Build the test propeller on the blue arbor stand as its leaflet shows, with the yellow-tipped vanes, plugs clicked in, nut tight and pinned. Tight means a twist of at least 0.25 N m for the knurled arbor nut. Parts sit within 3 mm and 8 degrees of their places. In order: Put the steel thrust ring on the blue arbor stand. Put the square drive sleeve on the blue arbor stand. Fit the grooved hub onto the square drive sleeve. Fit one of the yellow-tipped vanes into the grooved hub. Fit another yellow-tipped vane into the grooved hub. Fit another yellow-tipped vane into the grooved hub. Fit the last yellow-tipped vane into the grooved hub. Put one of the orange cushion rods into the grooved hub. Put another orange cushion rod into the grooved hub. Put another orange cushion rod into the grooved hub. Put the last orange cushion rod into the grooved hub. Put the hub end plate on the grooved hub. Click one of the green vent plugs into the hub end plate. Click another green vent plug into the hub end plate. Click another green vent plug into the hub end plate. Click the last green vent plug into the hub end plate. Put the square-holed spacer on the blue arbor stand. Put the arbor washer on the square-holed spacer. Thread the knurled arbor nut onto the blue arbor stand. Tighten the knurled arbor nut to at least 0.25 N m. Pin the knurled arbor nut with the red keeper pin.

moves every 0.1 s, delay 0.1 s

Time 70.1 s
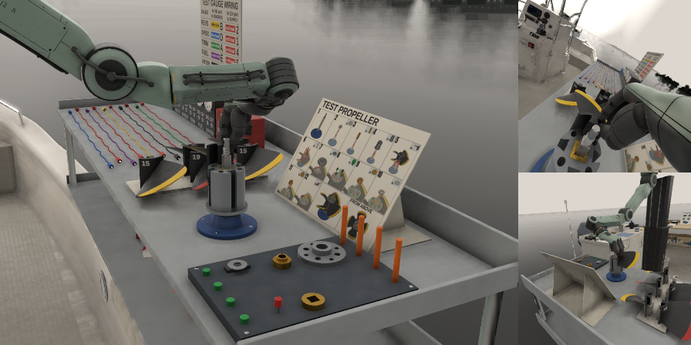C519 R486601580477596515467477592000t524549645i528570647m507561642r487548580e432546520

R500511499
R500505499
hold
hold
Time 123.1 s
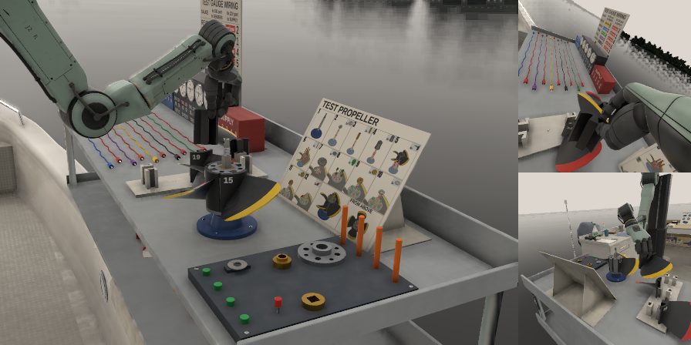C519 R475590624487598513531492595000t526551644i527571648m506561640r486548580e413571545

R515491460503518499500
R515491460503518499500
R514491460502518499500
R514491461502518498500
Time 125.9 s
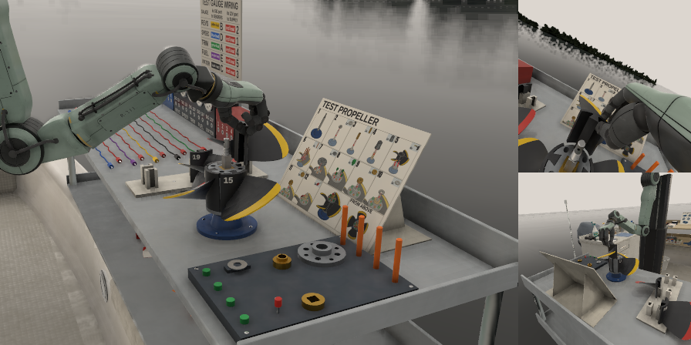C519 R496586568519591537581464546000t527552644i527572648m506560640r486548580e386583520

hold
hold
R499501499501499497500
R499504499502498496500
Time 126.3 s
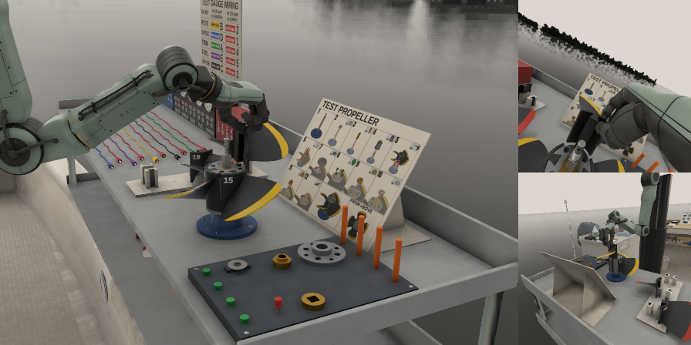C519 R496586568519591537581464546000t527552644i527573648m506559640r486548580e386583520

R499506500
R499507500
R500507500
R500506500
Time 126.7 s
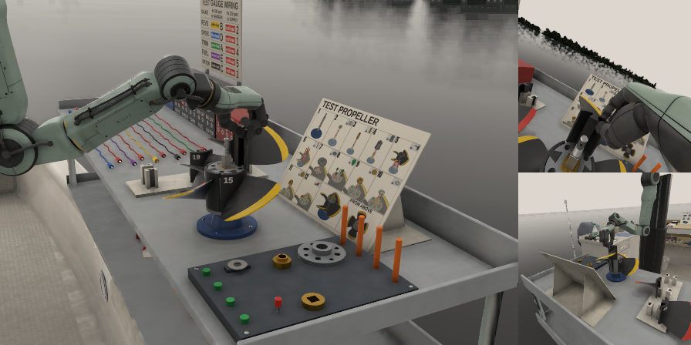C519 R496589568522590539579461547000t528553643i527573648m506559640r486548580e384583519

R500506500500500500500
hold
R499505500
R499505500t498529482
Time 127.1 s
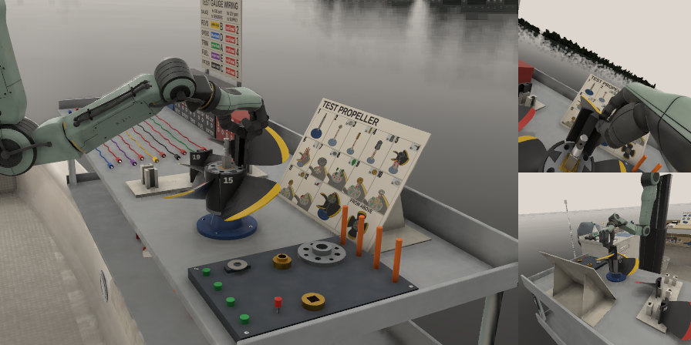C519 R497589568522589539579460547000t529555642i527575649m506559639r486548580e383583519

hold
hold
R499500500
R499495500
R500491501
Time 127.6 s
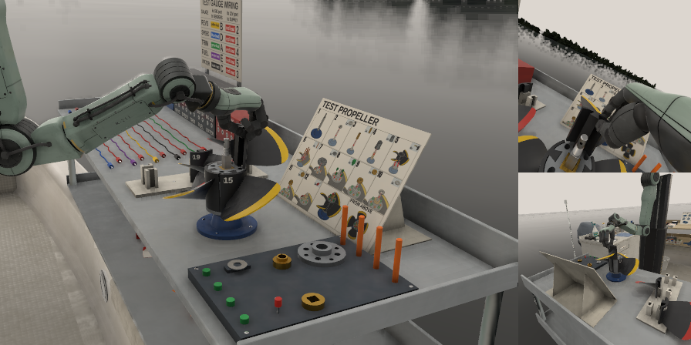C519 R496589568522590539579461547000t529555642i527575649m506559639r486548580e383583519

R500489500
R500492500
hold
R500498500
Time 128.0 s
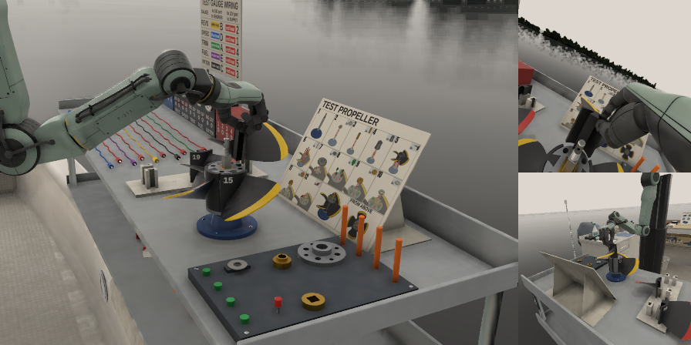C519 R496586568522590539579461547000t530555642i527575649m506558639r486548580e385583520

hold
hold
hold
R499501499502497497500
R499502498503495494500
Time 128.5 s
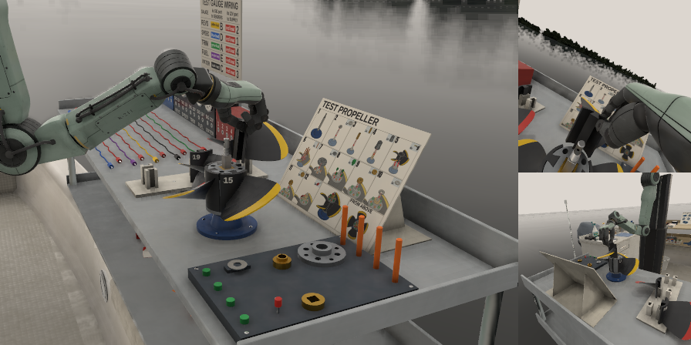C519 R496586568522590539579461547000t530555642i527575649m506558639r486548580e385583520

R499503497503495494500
R499502498504495494500
R500501499503497496500
hold
